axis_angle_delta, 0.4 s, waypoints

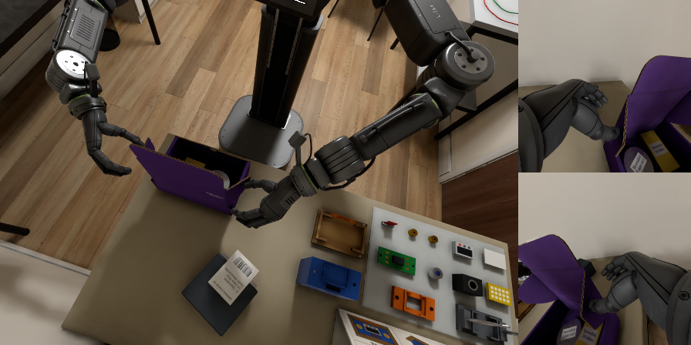R 665 -117 169, -6 87 -48, 100 7 0, 47, tips 12 9 105, 18 69 105, 3 69 105, -11 69 102, -23 71 91. L 655 128 170, 5 -76 -64, -100 -6 -1, 47, tips 12 -10 105, 18 -69 105, 4 -69 105, -10 -69 102, -24 -71 92. Base. Camera 796 167 653, -40 -6 -92, -38 92 10

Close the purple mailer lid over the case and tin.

right position: -0.1 1.9 0.0; rotation: -0.99 -0.16 -0.02 1.6; thumb: 0.1 0.1 0.0; index: 0.0 -0.2 0.0; middle: 0.0 -0.1 0.0; ring: 0.0 -0.1 0.0; little: 0.0 -0.1 0.0
left position: -0.3 -2.5 0.0; rotation: 0.98 0.18 0.03 0.6; gripper: 4.6; thumb: 0.1 -0.1 0.0; index: 0.0 0.2 0.1; middle: 0.0 0.1 0.0; ring: 0.0 0.1 0.0; little: 0.0 0.1 0.0
base: 0.0 0.0 0.0
